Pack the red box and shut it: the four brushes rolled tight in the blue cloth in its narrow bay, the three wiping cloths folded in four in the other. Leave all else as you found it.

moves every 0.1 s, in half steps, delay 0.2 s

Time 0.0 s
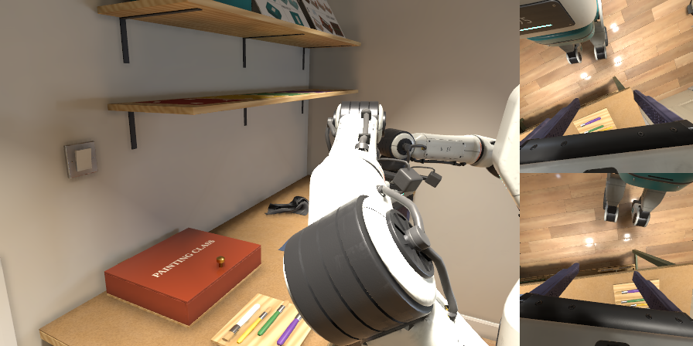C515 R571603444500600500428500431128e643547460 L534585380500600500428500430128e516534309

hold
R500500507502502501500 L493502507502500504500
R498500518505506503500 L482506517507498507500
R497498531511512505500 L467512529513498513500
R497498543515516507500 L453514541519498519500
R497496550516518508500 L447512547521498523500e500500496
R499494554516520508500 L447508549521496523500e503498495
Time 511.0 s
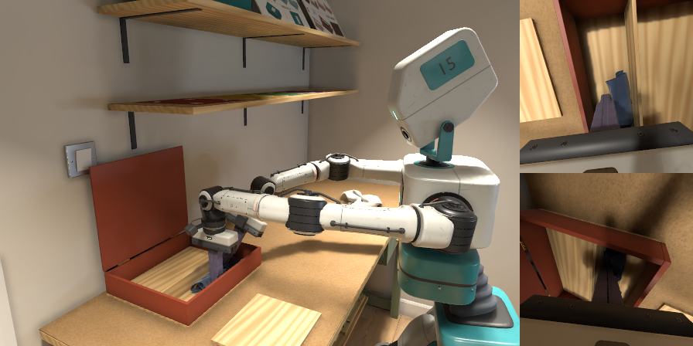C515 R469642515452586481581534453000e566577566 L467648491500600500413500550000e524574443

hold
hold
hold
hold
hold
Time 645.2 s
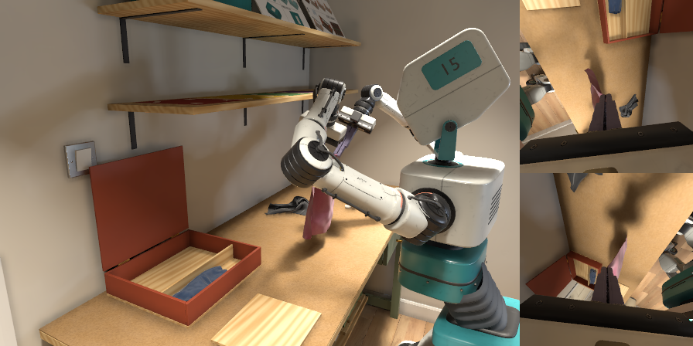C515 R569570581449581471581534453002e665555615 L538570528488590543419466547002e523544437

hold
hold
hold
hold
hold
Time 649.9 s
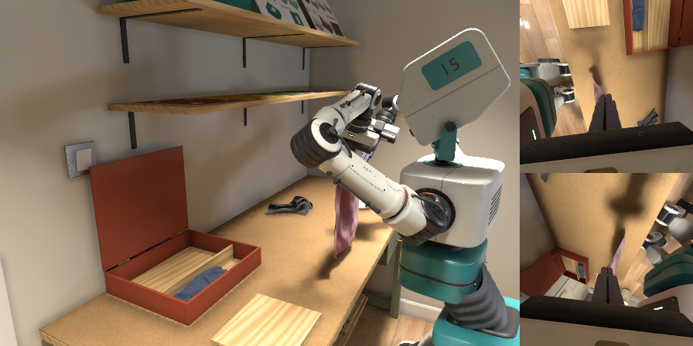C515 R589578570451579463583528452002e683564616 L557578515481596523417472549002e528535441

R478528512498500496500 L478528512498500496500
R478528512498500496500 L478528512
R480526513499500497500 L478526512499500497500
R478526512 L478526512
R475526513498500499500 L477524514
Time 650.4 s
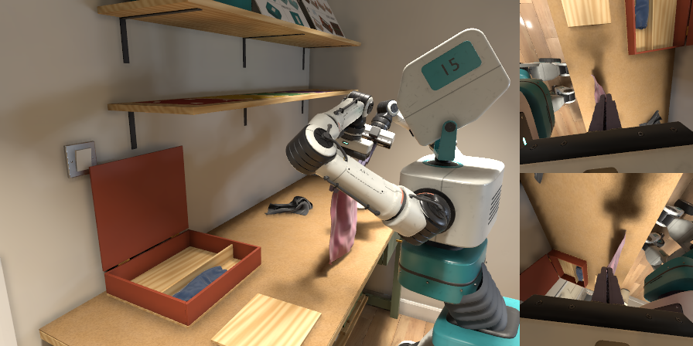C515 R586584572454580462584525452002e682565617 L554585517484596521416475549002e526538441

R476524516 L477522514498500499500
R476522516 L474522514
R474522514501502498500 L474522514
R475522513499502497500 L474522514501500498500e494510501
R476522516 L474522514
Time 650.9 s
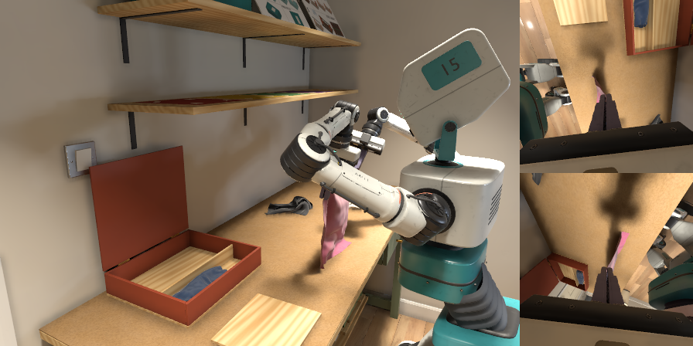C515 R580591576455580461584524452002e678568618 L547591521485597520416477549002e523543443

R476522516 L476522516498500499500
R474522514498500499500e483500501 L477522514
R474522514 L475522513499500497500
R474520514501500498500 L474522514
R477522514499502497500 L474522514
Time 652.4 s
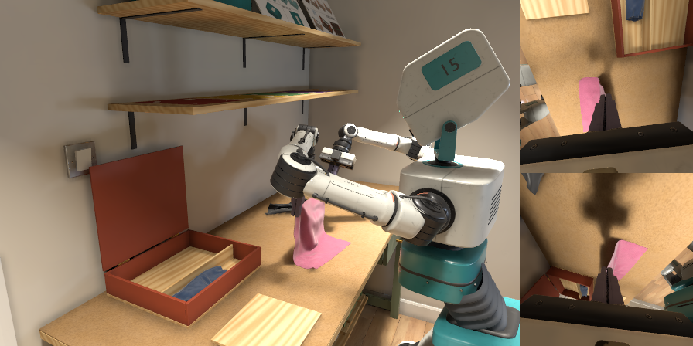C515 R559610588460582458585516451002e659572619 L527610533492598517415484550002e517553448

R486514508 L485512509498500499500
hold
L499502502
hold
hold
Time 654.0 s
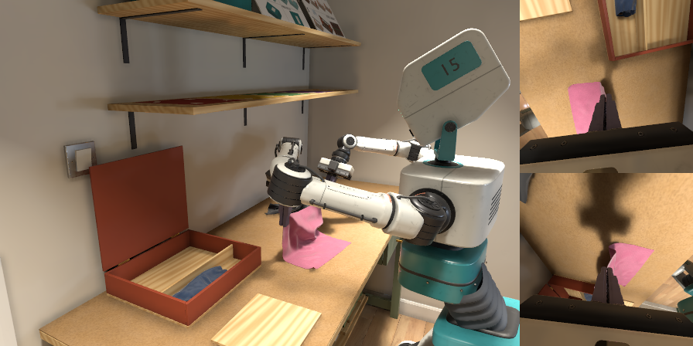C515 R557619586458582462580515442002e659575619 L518619536495599516418486555002e516559451

R518514483502504504500 L512516489502504504500
R520514484502502504500 L520516484502504504500
R520516484502502504500 L520516484502504504500
R520518484502502504500 L520516484503504502500e501500479
R517518485503502502500 L520518484502504501500
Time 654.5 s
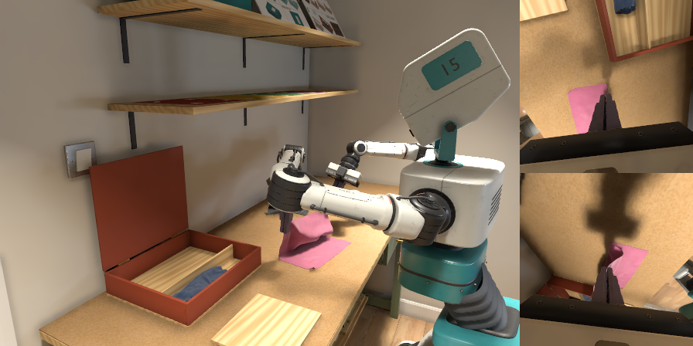C515 R563624581452581466577520440002e668577619 L520625534492598518421483559002e515562447

R516518486503500502500e519500500 L519518486502504501500
R517520487502500504500e520500498 L516520486502502504500
R519520486504500505500 L516520486
R517520485504500505500 L517520487502500504500
R516520486504500505500 L517518487
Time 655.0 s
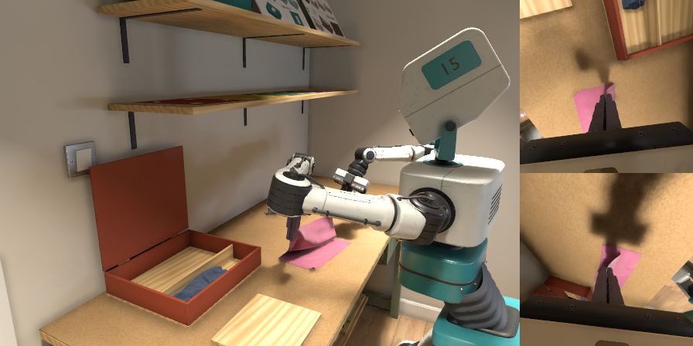C515 R567629577450580468576524440002e673578619 L525630530490597521423479560002e515563443

R517522487502500504500 L517520487503500502500
R517520487502500504500 L516520486503500502500
R516520486504500505500 L516520486502500504500
R515522488504500505500 L516520486
R515524488502500504500 L515522488502500504500
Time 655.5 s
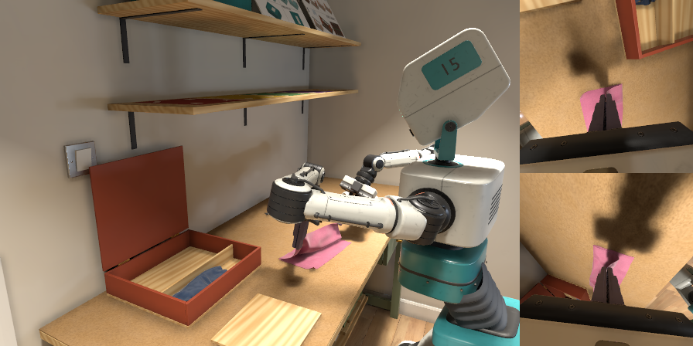C515 R572634573446579471575529441002e678580619 L529635526488596523424476560002e515565439

R515524488502500504500 L514524490
R514524490504500505500 L515524488502500504500
R512524489504500505500 L515522488502500504500
R512524489502500504500 L514522490502500504500
R511520490503500502500 L510518492
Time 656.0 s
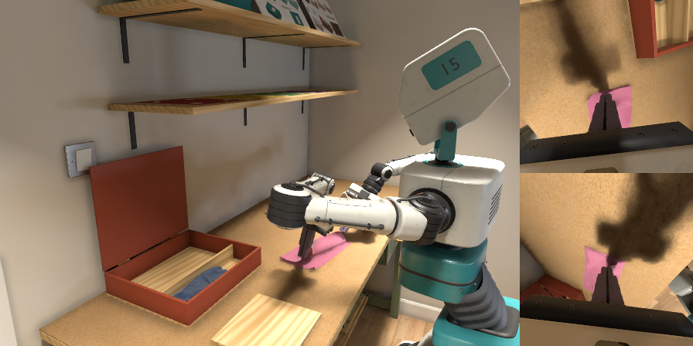C515 R575641570443578474574535442002e683583618 L533641523484595525424472559002e514568437

R509514494 L509512494502500501500
L505506496
hold
R500500500
hold
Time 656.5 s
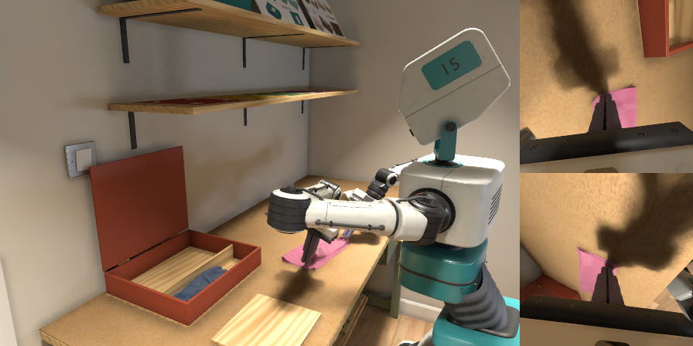C515 R578645568442577475573537443002e684584617 L535645521483595527425470559002e514570437

R500500500499500502500
hold
R502500501501500503500 L500500500503502499500
R502500501502500504500 L500500500506502499500
R502498501501500506500 L500498500507502497500
R502498501502498508500 L500498500507504497500
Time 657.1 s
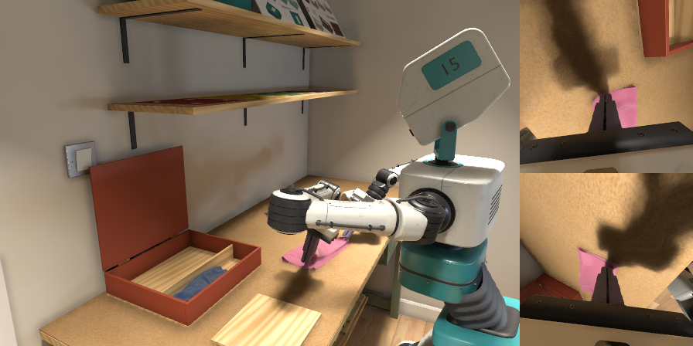C515 R578645568440576475573538443002e685585617 L535645521483594528425469559002e514570436

R503498502502498508500 L501498498509504496500
R503498502502498508500 L501498498509502496500
R502498501502498508500 L500498500509504496500
R503498502502500508500 L500498500509504496500
R503498502502500508500 L499496497509504496500
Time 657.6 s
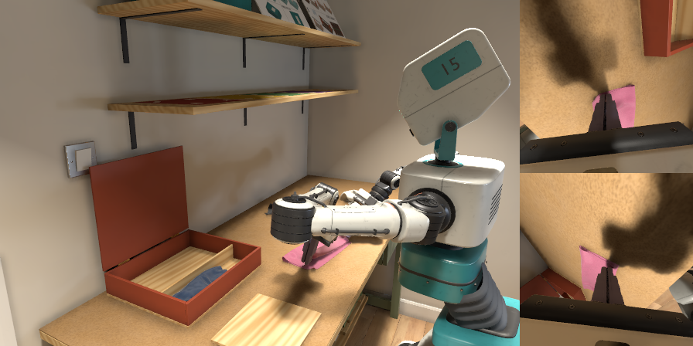C515 R578644569435572475571544445002e689585616 L536644521487593536426467558002e516572429

R503498502502498508500 L501496498508502495500
R503500502501498506500 L500498500507502497500
R502500501502500504500 L500500500506502499500
hold
L498500499501500498500
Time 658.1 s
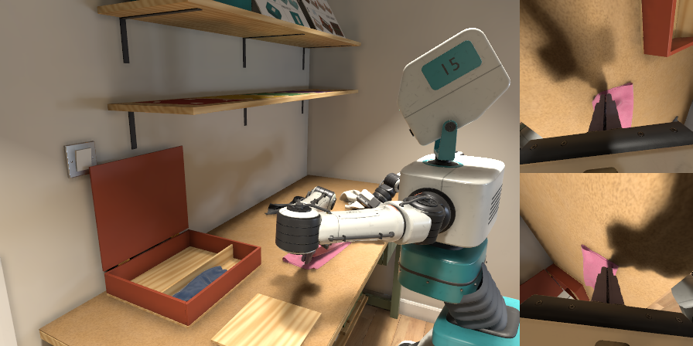C515 R579644569431568475568550446002e694586614 L536643521491590543426465558002e518574422

R501500503500500500500
hold
hold
R503500499500502496500 L501502498496500502500
R505502496500502493500 L504504498493498503500
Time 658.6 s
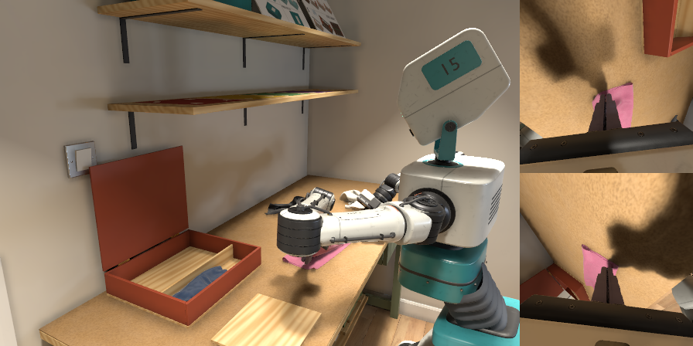C515 R579644569430568476568550446002e694586614 L536643521492590544426465558002e518575420

R505502496498502492500 L505504496493498503500
R503500495498502492500 L505502496494498501500
R502500497 L504502498496500500500
R501502498501500498500
hold
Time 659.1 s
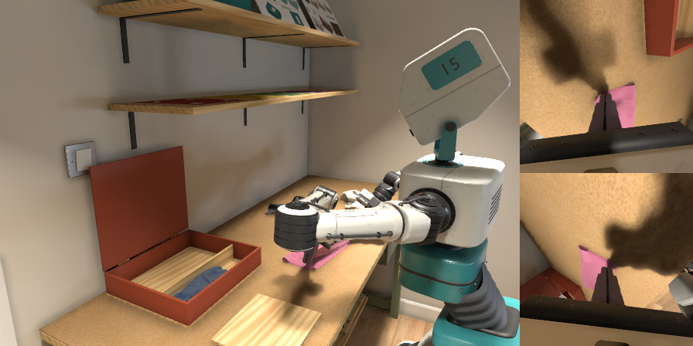C515 R580644568434572476570546445002e692585615 L537644520490592539426467558002e517574424

hold
R500500500500500500511 L500500500500500500511
hold
hold
hold
hold
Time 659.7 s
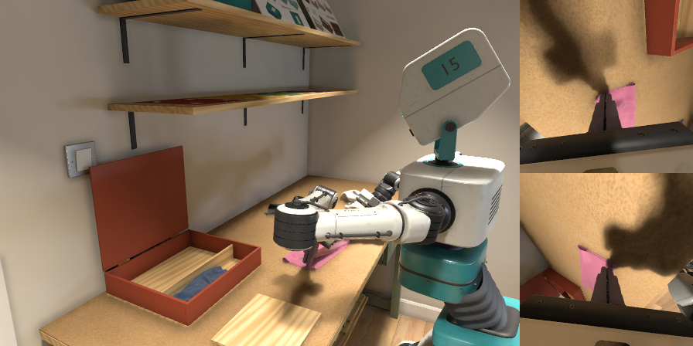C515 R580644568435572477570546445012e692585615 L537644520490592538426468559002e517574425

hold
hold
hold
hold
hold
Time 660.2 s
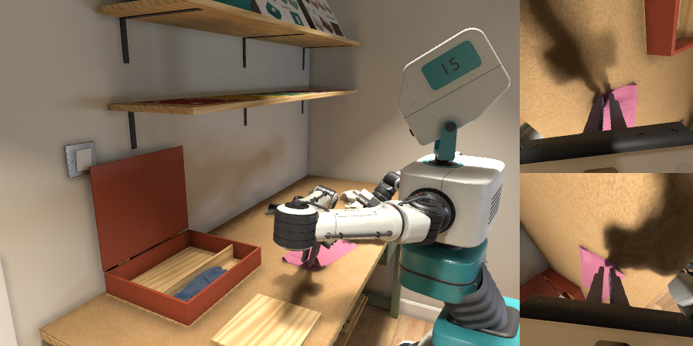C515 R580644568435572477570546445013e692585615 L537644520490592538426468559013e517574425

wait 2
R505500496498500496500 L504500498498500499500
R509500494497500493500 L509500494497500498500
R511500490496500491500 L514500492494498494500
R513502487494502487500 L519502488491498492500
R516502486492502486500 L519502488491500492500e498490511
R517502487494502487500 L517500487491500492500e498488506
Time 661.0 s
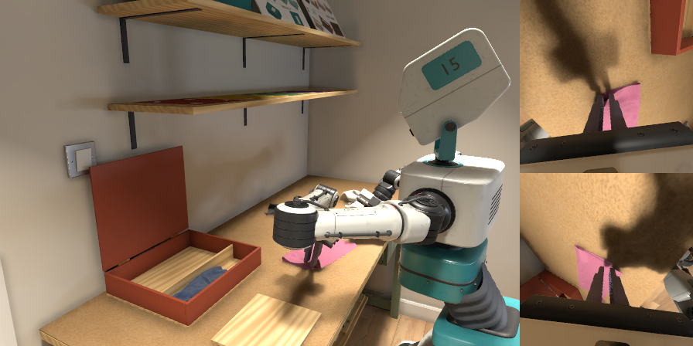C515 R582644567439575475572540444013e691585616 L539644519493593535425472559013e516574425

R517498487495502485500 L519498486491500492500
R516496486495500485500e482486505 L519498486491500492500
R516496486495500485500 L517496487492498490500
R515494488497502486503 L516494486491498492503
R510490495499502487500 L510488492493500496500
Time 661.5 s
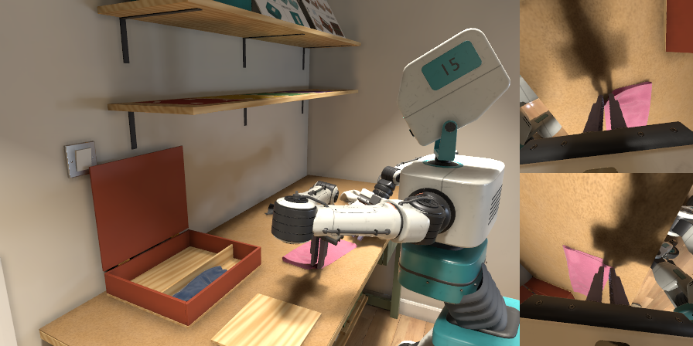C515 R586644563449581472576527441013e688583617 L544644515500596527423483561013e516571427

R506486502499500490506 L502484497497500498506
R502482508501500491500 L499482497497500498500
R502480511503500492509 L499480497496500500503
R500480512503502495500 L498480499
R500480512503502495504 L500480500497500501504
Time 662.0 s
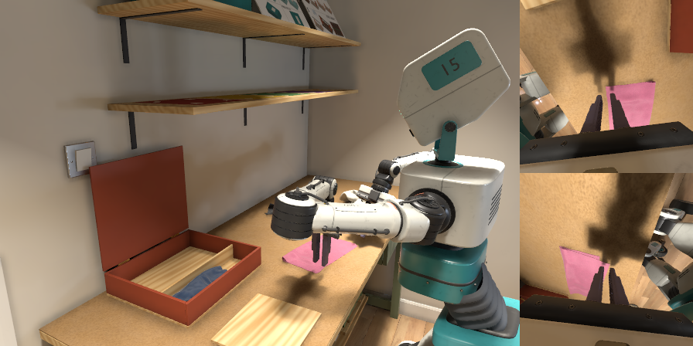C515 R589640563457586472577519440013e684580618 L546640513503597522422489561022e516570428

R501480510503500492500 L498482499
R501480510503500492504 L498480499498500499503
R500480512503502495500 L498480499497500501500
R501480513503502495503 L499480497497500501503
R501480513502500494500 L498480499497500501500
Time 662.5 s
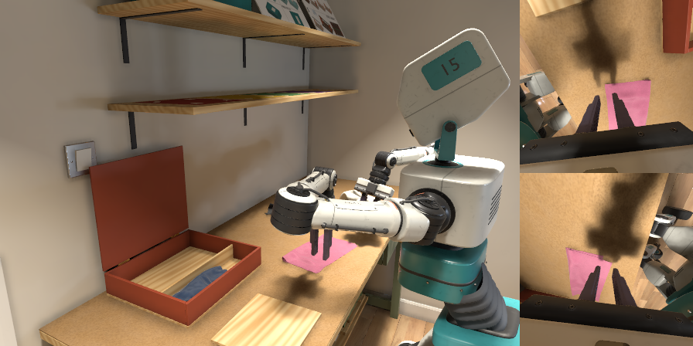C515 R589634566462589474578516439029e681577618 L545635513503598520422490562029e516567429

R500480512503500492503 L498480499497500501503
R501480510504500493500 L498482499496500500500e501484503
R501480510503502495504 L498482499497500498503
R500480512502502494500 L498480499
R500480512502500494500 L498480499497500501500
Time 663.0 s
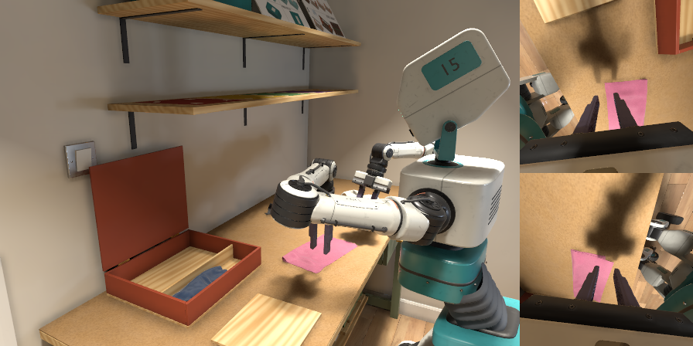C515 R589629569467592477578513439039e678574618 L545630512503598517422492562038e517564430

R499484509503500495500 L499484497
R501490506 L500490500
R501494503501500498500 L500494500
L500498500500498500503
hold
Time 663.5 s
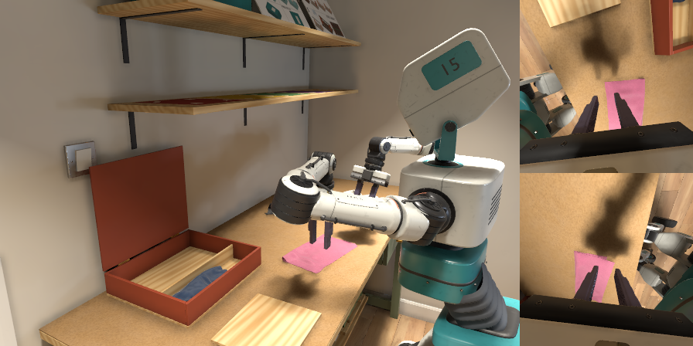C515 R589625571471593479578510439039e676572618 L545625512503599516422493562038e517562431

hold
hold
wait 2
R500504500501502498500 L496500502498494499500
R499508497502502497500 L493502503497484498500
R497512493503500495500 L490504505497474498500
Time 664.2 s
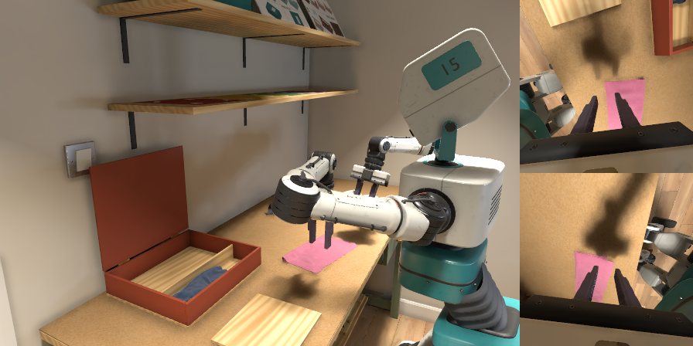C515 R589625571471593479578510439039e676572618 L545625512503599516421492561041e517562431

R496514491506502494497 L487504506498468496500
R496514491506502494500 L486504508498464496500
R496514491506502494500e471488498 L486504508497464498497
R495516492504502493496e469488500 L486504508497464498500e501490510
R494516491504502493500 L486504508498464496500e502490508
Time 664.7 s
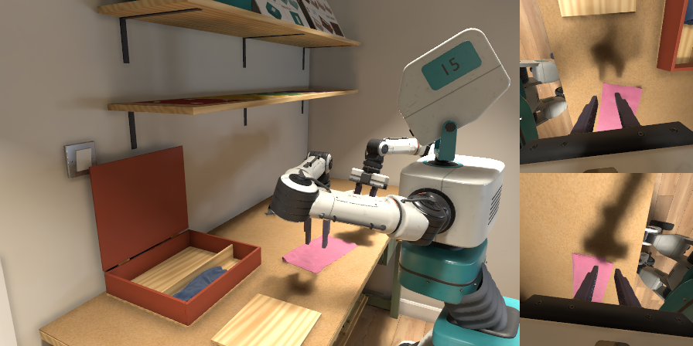C515 R589628569475595483578509438039e670571619 L542626514502599514408496540041e517562433

R496516491506502494500 L487504506498464496500
R496514491506502494500 L487504506496464495500
R496514491506502494500 L484504506495466497500
R496516491505502492496 L486506508497466498500
R496516491505502492500 L487504506498464496500
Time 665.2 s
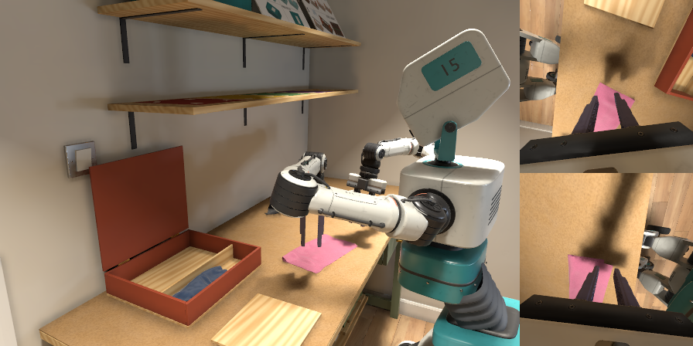C515 R587632567481597488577508437035e662569618 L538627516501599511400501507038e516560436

R496514491506502494500 L487504506498464496497
R496514491506502494500 L486504508498464496500
R496516491504502493500 L486504508497464498497
R495516490504502493500 L487504506495464497500e500492512
R496516491506500494497 L487504506496466495500e501490510
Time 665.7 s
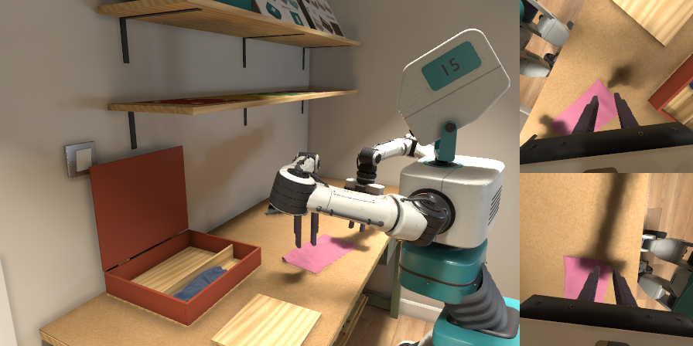C515 R586636565487599494576506436031e653568617 L534628517502600508404504473038e516560439

R496514491506502494500 L486504508498466496500
R496514491506502494496 L486504508497464498500
R496514491504502493500 L487504509497464498500
R495514492504502493500 L489504507498466496500
R495512492505502496500 L490504505499472497500
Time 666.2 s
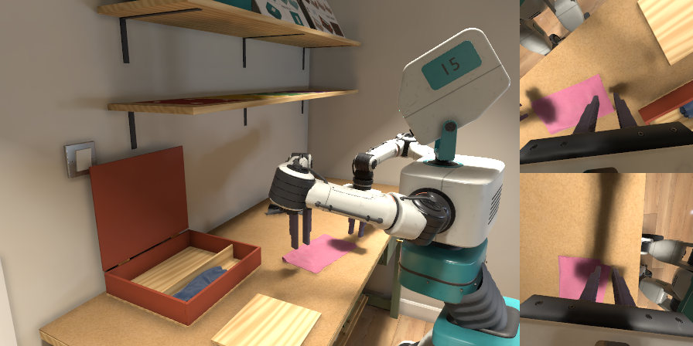C515 R585640562493600499576505435027e644567615 L530630519503600505418505442035e516558442

R497508493504500498500 L491502504498480499500
R499504497501500498500 L496500502498490499500
hold
hold
hold
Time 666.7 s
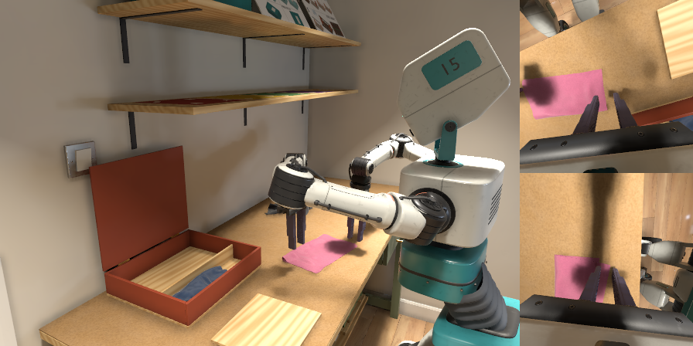C515 R584643560497600502575504434027e638568613 L528630521504600504434506425035e516559444

R500510500
R501522498
R501528498
R500524500500498500500
R500514500
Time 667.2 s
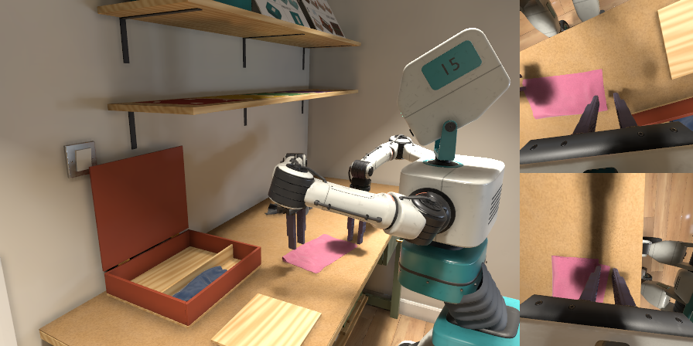C515 R584646560497600502575504434027e638569613 L528630521504600504434506425035e516559444

hold
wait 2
R500502500
hold
R500502500
R500502500
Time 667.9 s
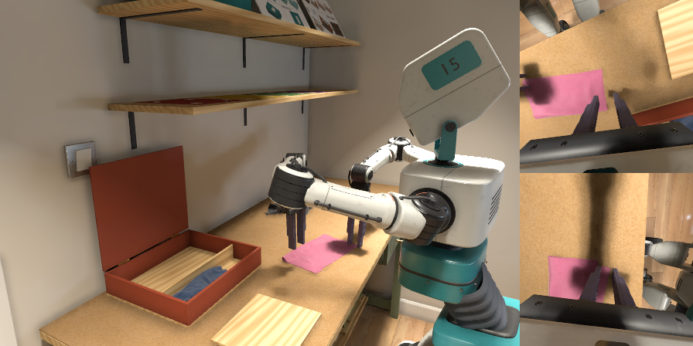C515 R584649560497600502576504435027e637571613 L528630521504600504434506425035e516559444

R500504500
hold
R500502500
R500502500
hold
